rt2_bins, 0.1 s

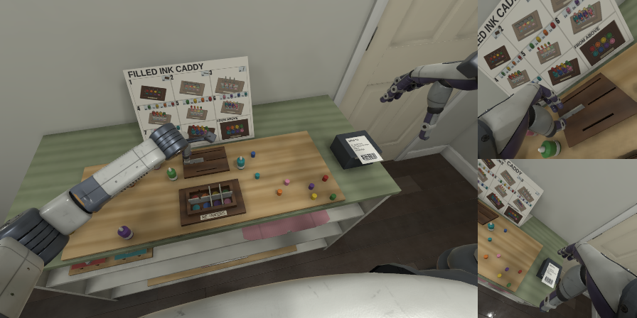R 386 -432 1146, 0 0 -100, 100 0 0, 96, tips 15 -12 123, 21 106 124, 4 106 125, -13 107 122, -28 104 102. L 604 59 863, 0 1 -100, -100 0 0, 20, tips 15 -29 125, 24 -64 126, 6 -64 125, -10 -41 66, -22 -39 59. Base. Camera 122 -16 1448, 59 -13 -80, -22 -98 0

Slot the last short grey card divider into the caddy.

0 128 128 128 128 128 128 0 128 128 128 128 128 128 128 128 128 128 128 128 128 128 128 128 128 124 126 128 128 201 128 128 128 128 128 128 128 128 128 128 128 128 128 128 128 128 128 128
